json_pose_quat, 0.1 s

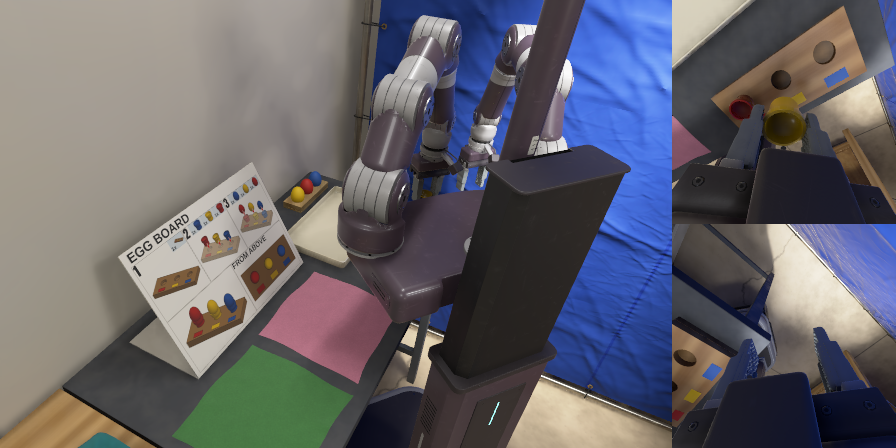R 409 -353 96, -1 1 -100, 1 -100 -1, 62. L 314 -119 160, 0 0 -100, -7 -100 0, 43. Base. Camera -586 575 864, 73 -35 -59, -40 -92 5
{"right": {"position": [0.409, -0.353, 0.096], "rotation": [0.003, -1.000, -0.004, 0.004], "gripper": 0.062}, "left": {"position": [0.314, -0.119, 0.160], "rotation": [0.001, 0.999, -0.037, 0.000], "gripper": 0.043}, "base": [0.000, 0.000, 0.000]}

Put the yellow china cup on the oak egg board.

{"right": {"position": [0.409, -0.353, 0.077], "rotation": [0.002, -1.000, -0.004, 0.003]}, "left": {"position": [0.314, -0.119, 0.141], "rotation": [0.002, 0.999, -0.037, 0.001], "gripper": 0.035}}
